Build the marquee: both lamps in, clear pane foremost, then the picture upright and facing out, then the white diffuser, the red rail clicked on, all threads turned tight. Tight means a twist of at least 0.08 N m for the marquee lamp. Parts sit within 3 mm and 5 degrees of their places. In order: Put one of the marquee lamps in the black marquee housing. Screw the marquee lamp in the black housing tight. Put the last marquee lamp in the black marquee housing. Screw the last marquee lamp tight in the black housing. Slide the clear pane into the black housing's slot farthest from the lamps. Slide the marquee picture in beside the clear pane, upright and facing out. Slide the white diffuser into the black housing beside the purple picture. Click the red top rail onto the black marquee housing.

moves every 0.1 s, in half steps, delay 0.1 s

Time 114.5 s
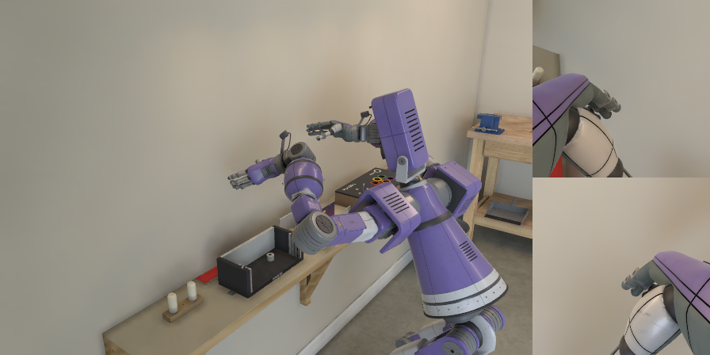C521 R542619671403516481479492598096t515488623i521606624m504606625r487607622e630637716 L480637626448530580575471560096t515512623i521394624m504394625r487393622e530652538

hold
R500496500 L500496500
R502486498e500490498 L502486498e505482497
R502472498e500478498 L502472498e507466495
R502460498e501466496 L502458498e509450492
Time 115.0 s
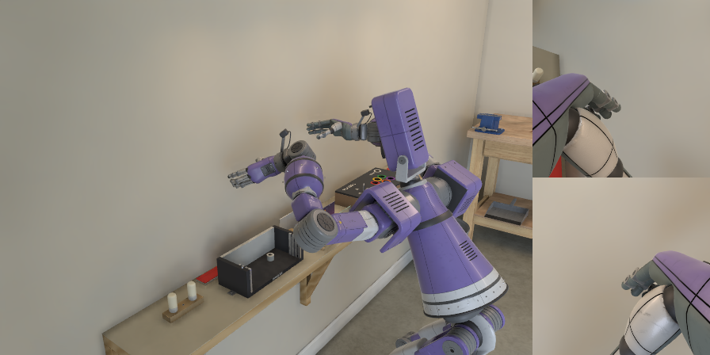C521 R542615670403516481479492597096t515488623i521606624m504606625r487607622e630634715 L480634625448530580575471560096t515512623i521394624m504394625r487393622e531648537

R502450498500500502500e503460495 L502450500500500502500e513438493
R502446498e505458493 L502446500e517434493
R502454500502500500500e505462495 L502454500502500500500e513444493
R502458500e507462495 L500458498e509450494
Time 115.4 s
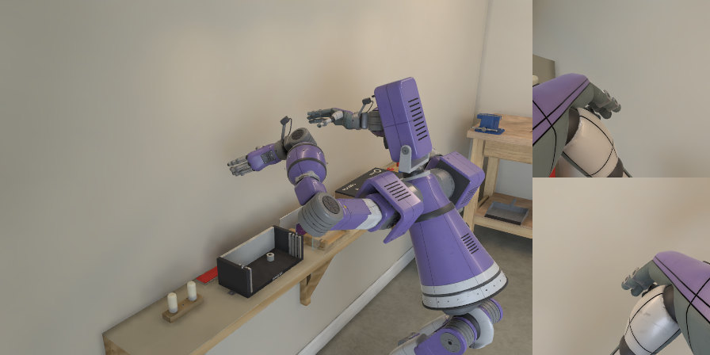C521 R543604670403515481479491597096t515488623i521606624m504606625r487607622e630625714 L480623625448529580575471559096t515512623i521394624m504394625r487393622e534634536

R500460500e507462495 L500460498e509450494
R502460498e509460494 L502460500e509448494
R502462498500500502500e509460494 L502460498e509448494
R502460498e511460494 L502460498e509448494
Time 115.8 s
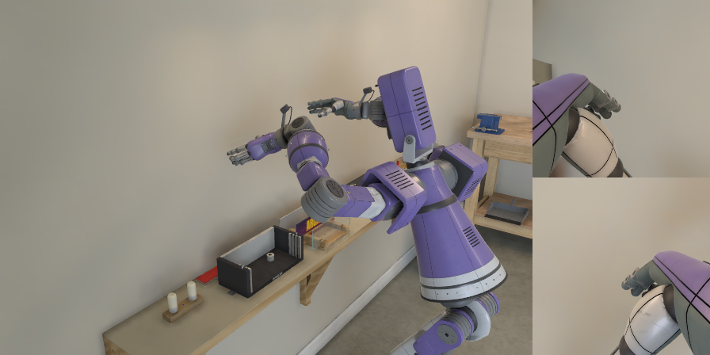C521 R543595669403515481479491597096t515488623i521606624m504606625r487607622e632617712 L481614625448529580575471559096t515512623i521394624m504394625r487393622e536623535

R502462500e511462494 L500462500500500502500e509448494
R502456500e513458491 L500456500e513442493
R500460500e513462491 L502460498e513444493
R500466500e513466491 L502466498e511446494
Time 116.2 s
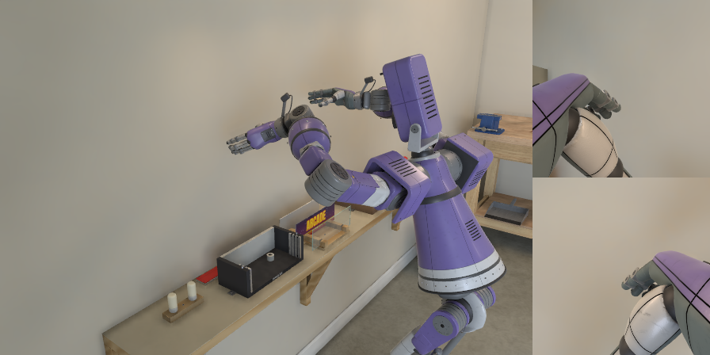C521 R543586669403515481479491597096t515488623i521606624m504606625r487607622e635608711 L481605625448528580575471559096t515512623i521394624m504394625r487393622e539611533

R500466500e514464489 L500466500e513442493
R500466500e516466489 L500466500e513438495
R498470502e518470486 L498468502500500498500e515434495
R497474505e522472486 L496472503500500498500e516430497
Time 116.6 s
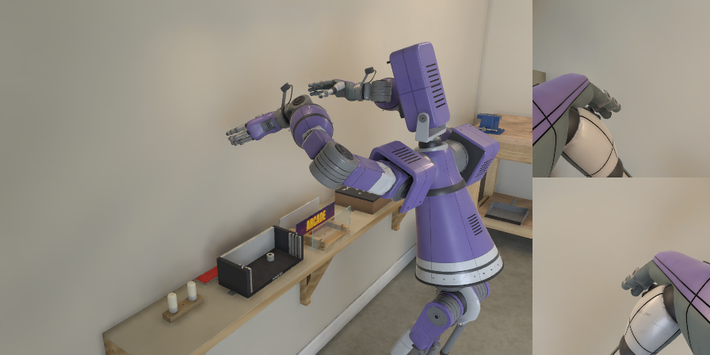C521 R543578669403514481479491597096t515488623i521606624m504606625r487607622e638601708 L481597625448528580575471559096t515512623i521394624m504394625r487393622e542597532

R494490509498500498500e518484488 L495490507498500498500e513440502
R492504510497500496500e505502495 L493504507498500498500e505468505
R493508507 L495510505
hold
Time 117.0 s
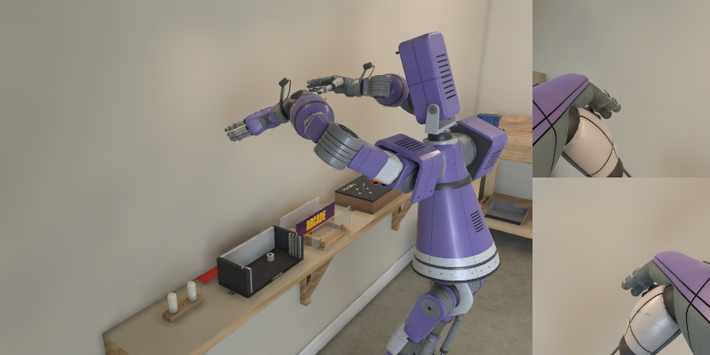C521 R542579671403516480479493598096t515488623i521606624m504606625r487607622e640600707 L479597626448530580575471560096t515512623i521394624m504394625r487393622e543589533

L504494497500500500500
hold
hold
B500502501
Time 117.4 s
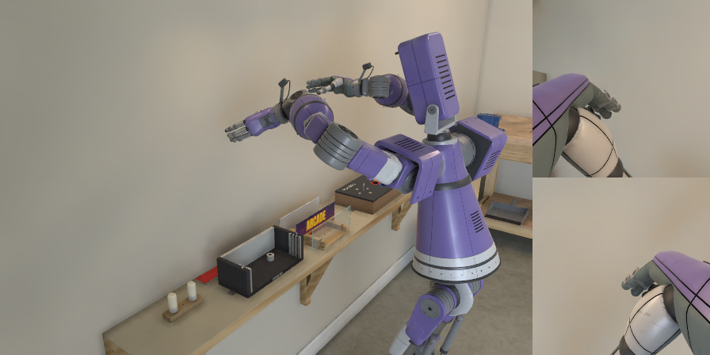C521 R542578671403516481479492597096t515488623i521606624m504606625r487607622e640600707 L480597626448531580575471560096t515512623i521394624m504394625r487393622e543589533

B500506503
R499498496 B499511505
B499516506
L497498495 B499520508
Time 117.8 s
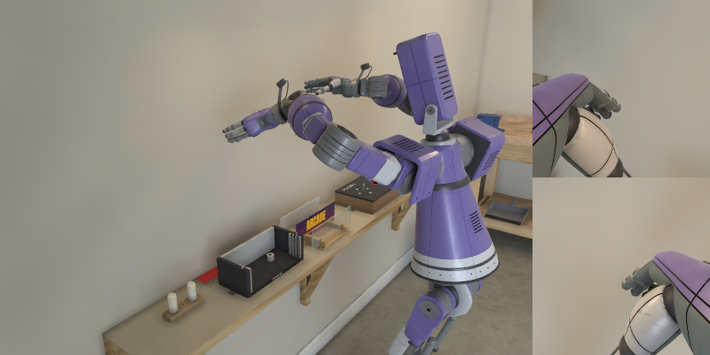C521 R538578667403516479478492597096t515488623i521606624m504606625r487607622e636600704 L477597621447531579574471561096t515512623i521394624m504394625r487393622e541589529

B499524510
B498527511
B498530513
B498532514
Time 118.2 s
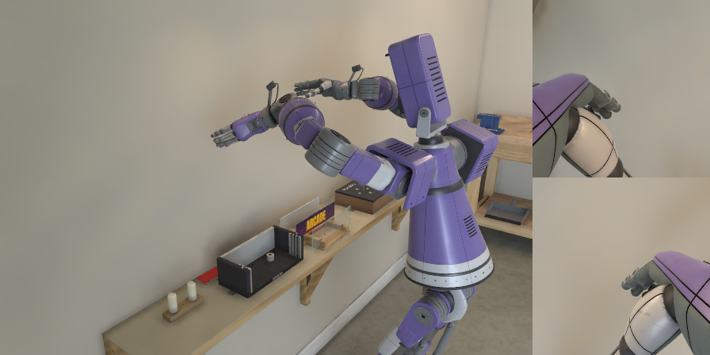C521 R528578655404516476475492596096t515488623i521606624m504606625r487607622e624600696 L467597608444531577572471563096t515512623i521394624m504394625r487393622e535589518

B498534515
B498536515
B498537515
B497538516
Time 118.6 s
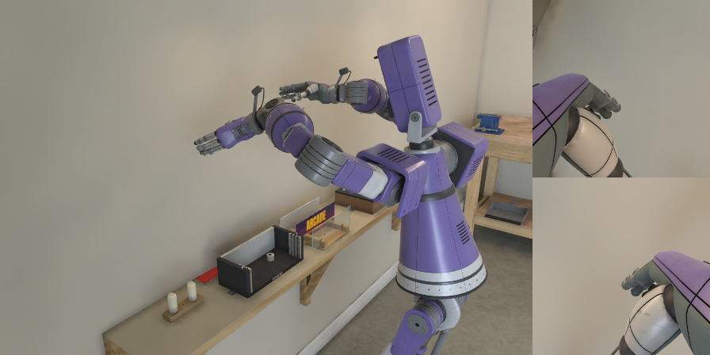C521 R514578640405516472470492595096t515488623i521606624m504606625r487607622e609600684 L456596589441531575569471566096t515512623i521394624m504394625r487393622e528589502

B497537516
B498535515
B498535514
B498532513
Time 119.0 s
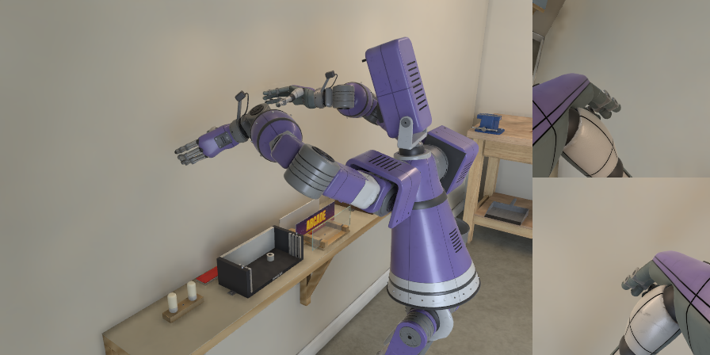C521 R502578622407516467466492594096t515488623i521606624m504606625r487607622e594600672 L446596569438530572566471569096t515512623i521394624m504394625r487393622e522589486

B498529512
B498525511
B499522510
B499518508
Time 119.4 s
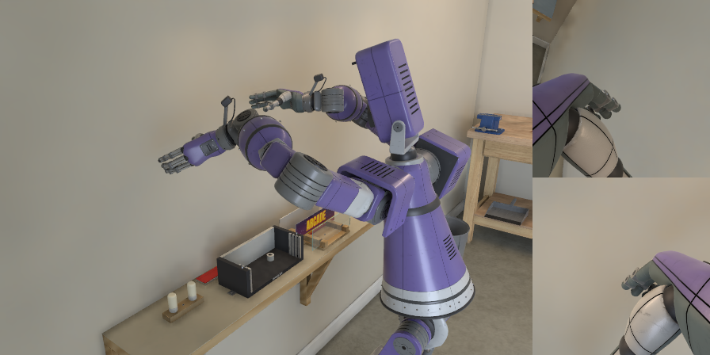C521 R493578610408516464463492592096t515488623i521606624m504606625r487607622e583600662 L439596555435530570563471572096t515512623i521394624m504394625r487393622e518589474

B499513506
B500509503
hold
hold
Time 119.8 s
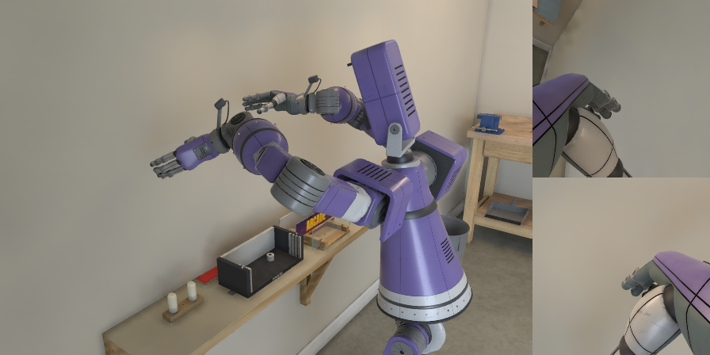C521 R489578605408516463462492592096t515488623i521606624m504606625r487607622e579600659 L436596549434530569563471572096t515512623i521394624m504394625r487393622e516589470

hold
hold
hold
hold
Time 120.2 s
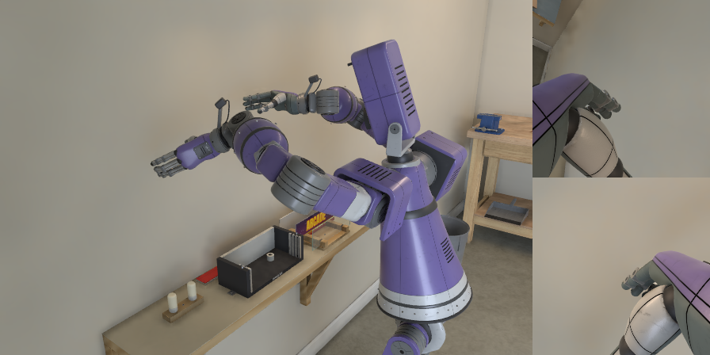C521 R490578606408516463462492592096t515488623i521606624m504606625r487607622e580600659 L437596550434530569563471572096t515512623i521394624m504394625r487393622e516589470

hold
hold
hold
hold
hold
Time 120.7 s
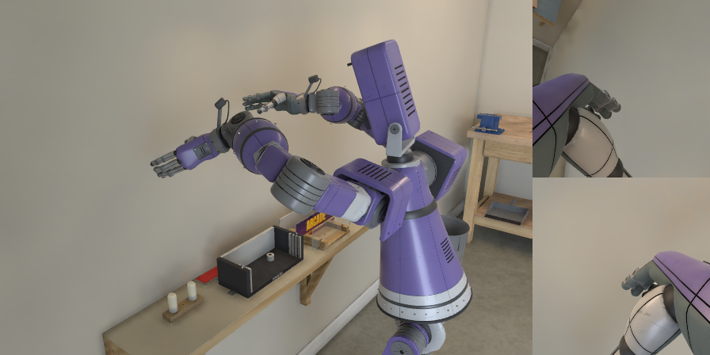C521 R490578606408516463462492592096t515488623i521606624m504606625r487607622e580600659 L437596550434530569563471572096t515512623i521394624m504394625r487393622e516589470

hold
Li501500500r500513502
Li502500500m501500500r501546492
Li502500500m502500500r502561468
Lr502549450
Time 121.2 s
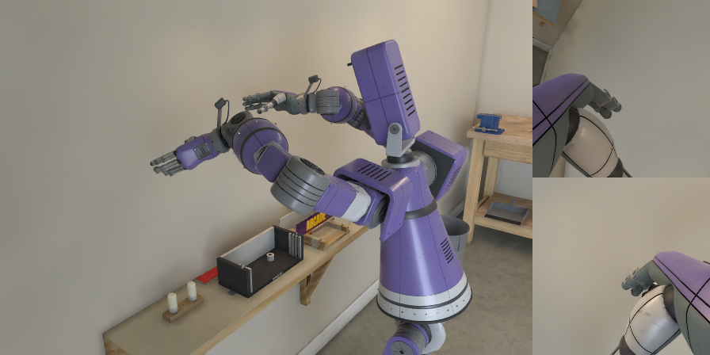C521 R490578606408516463462492592096t515488623i521606624m504606625r487607622e580600659 L437596550434530569563471572096t515512623i523395624m505394625r488439612e516589470

Lr502521458
hold
Lr501502492
Lr500500495
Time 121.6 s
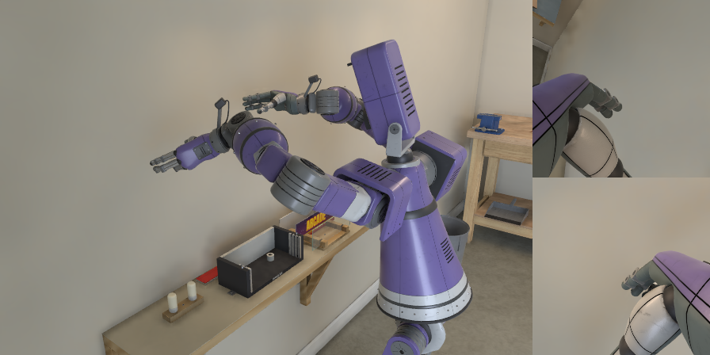C521 R490578606408516463462492592096t515488623i521606624m504606625r487607622e580600659 L437596550434530569563471572096t515512623i523394624m506394625r490461570e516589470

Lr500499496
Ri501500500r500487501
Ri502500500m501500500r500460494
Ri502500500m502500500r502439468
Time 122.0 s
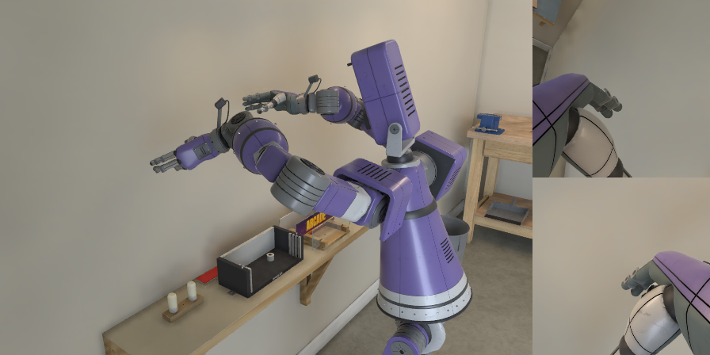C521 R490578606408516463462492592096t515488623i522605624m504606625r487589622e580600659 L437596550434530569563471572096t515512623i523394624m506394625r490460566e516589470

Rm502500500r503450451
Rr503476453
hold
Rr500500491
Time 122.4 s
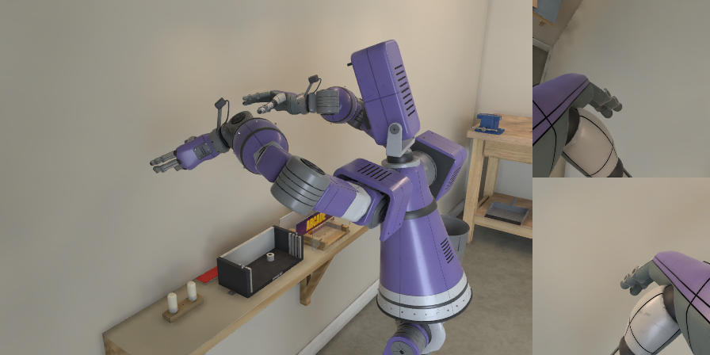C521 R490578606408516463462492592096t515488623i523606624m506606625r490540569e580600659 L437596550434530569563471572096t515512623i523394624m506394625r490460566e516589470

Rr500500497
R500502500r500500499
R500506500498498498500
R500514500495496495500
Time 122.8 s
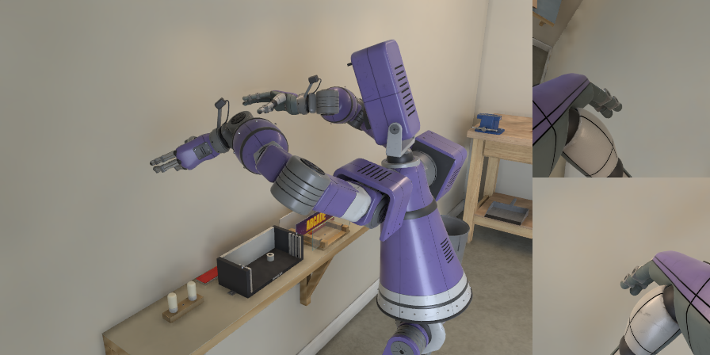C521 R490578605409516463461493592096t515488623i523606624m506606625r490540566e580600659 L437596550434530569563471572096t515512623i523394624m506394625r490460566e516589470

R500522502490494490500
R500530502487492486500e510510510
R500538500483488485500e513512514
R504546497478486482500e516518517
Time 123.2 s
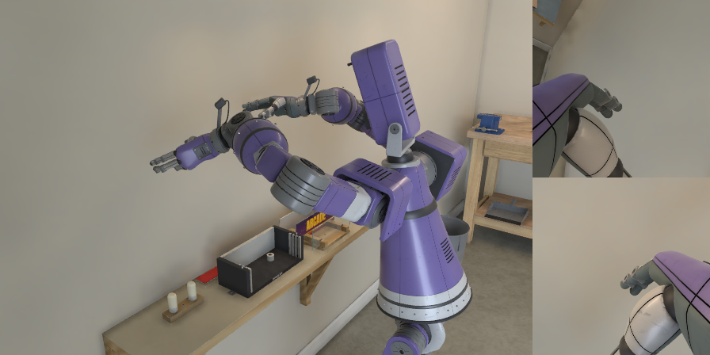C521 R490585605413520455455506589096t515488623i523606624m506606625r490540566e581602661 L437596550434530569563471572096t515512623i523394624m506394625r490460566e516589470

R507552496475484478500e516526517
R513550493471482477500e520526518
R517556493465480476500e523530522
R522556489460480473500e525534524
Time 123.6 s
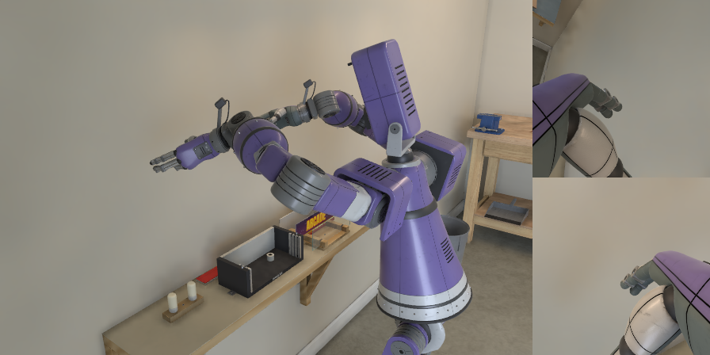C521 R493597603424522439447533578096t515488623i523606624m506606625r490540566e585608665 L436596550434530569563471572096t515512623i523394624m506394625r490460566e516589470

R530550486456480472500e529534521
R537544482449478471500e533536522
R539540482444478472500e535540522
R544532483437480472500e539542521
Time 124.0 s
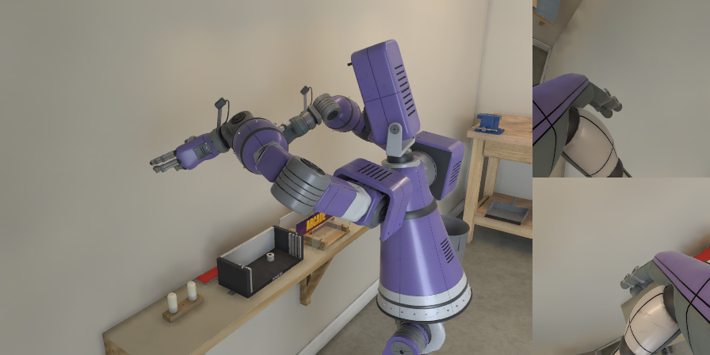C521 R501607599438509422448569550096t515488623i523606624m506606625r490540566e592617670 L436597550434531569563471572096t515512623i523394624m506394625r490460566e516589470

R548516484433482472500e544538518
R549506490431484471500e546540517
R549494498425488470500e550542515
R543484510421492471500e551542512
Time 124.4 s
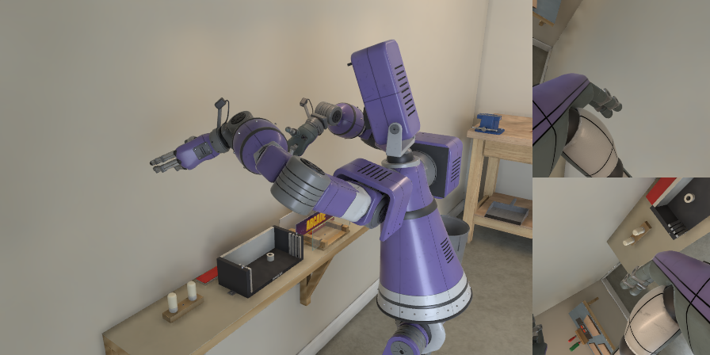C521 R512607597446479419463593500096t515488623i523606624m506606625r490540566e602625674 L437596550434530569563471572096t515512623i523394624m506394625r490460566e516589470

R539474521417496472500e555538511
R531472535415500470500e557538509
R524470548412504469500e560536504
R517472564412508469500e561532500
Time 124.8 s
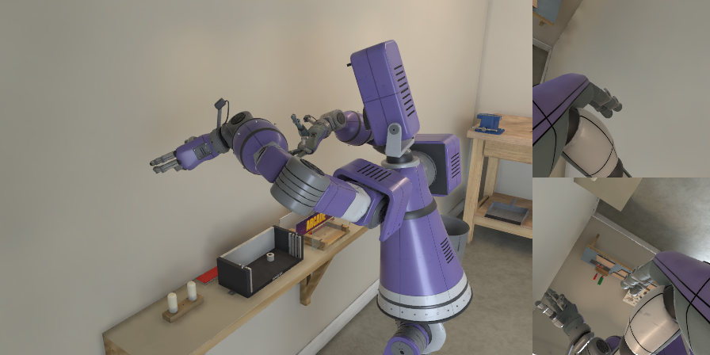C521 R518599605437447444483580443096t515488623i523606624m506606625r490540566e615633676 L437596550434530569563471572096t515512623i523394624m506394625r490460566e516589470

R511482577414512466500e563528498
R505494589413516464500e562526496
R501506596415520464500e560520494
R500522600419522463500e560516492
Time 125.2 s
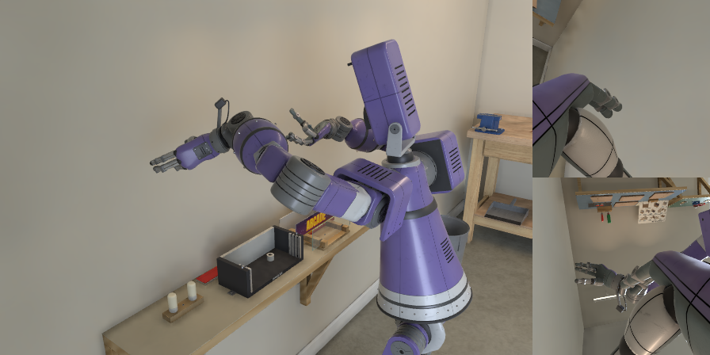C521 R519598625417445490489533406096t515488623i523606624m506606625r490540566e628638675 L437596550434530569563471572096t515512623i523394624m506394625r490460566e516589470

R500540604420524459500e561512490
R504554601424524458500e557506489
R507570596426526456500e556502487
R512582583430526457500e552498486
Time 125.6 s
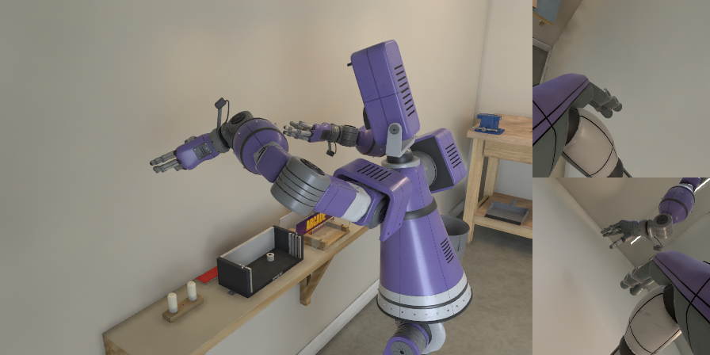C521 R519611649407480530473483405096t515488623i523606624m506606625r490540566e641639673 L437597550434531569563471572096t515512623i523394624m506394625r490460566e516589470

R521588573434526456500e550492486
R529596562438524453500e546490487
R536598546442522454500
R542594535444522456500
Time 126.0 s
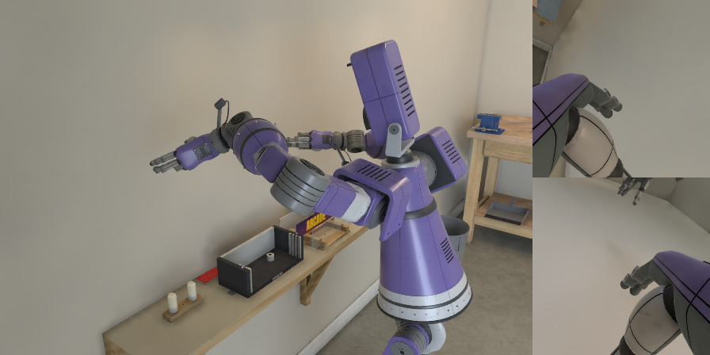C521 R525633664416530545446456428096t515488623i523606624m506606625r490540566e652637670 L436596550434530569563471572096t515512623i523394624m506394625r490460566e516590470

R544590524449520459500e534484485
R545584511453516460500e528488486
R547578503458514462500
R548570497460514465500
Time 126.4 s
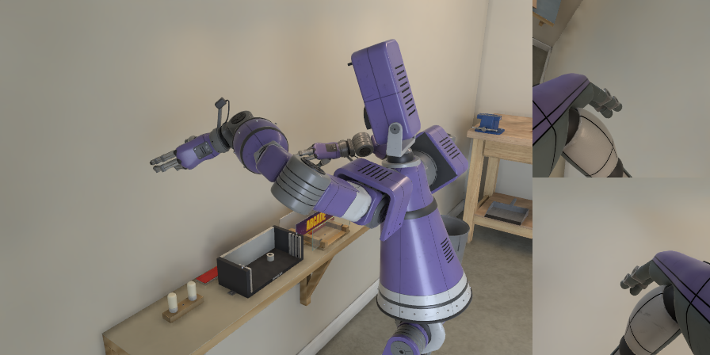C521 R536653667437568537424454453096t515488623i523606624m506606625r490540566e659633667 L437596550434530569563471572096t515512623i523394624m506394625r490460566e516589470

R545558491465512468500
R543550489468510472500
R538540488475508476500
R532532487480506480500
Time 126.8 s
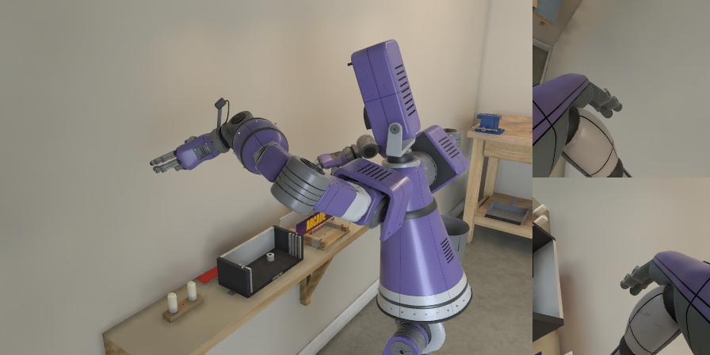C521 R546665664455586523412463470096t515488623i523606624m506606625r490540566e663629665 L437596550434530569563471572096t515512623i523394624m506394625r490460566e516589470

R526526489482504483500
R520520490485504489500
R513512493490502492500
R505506497
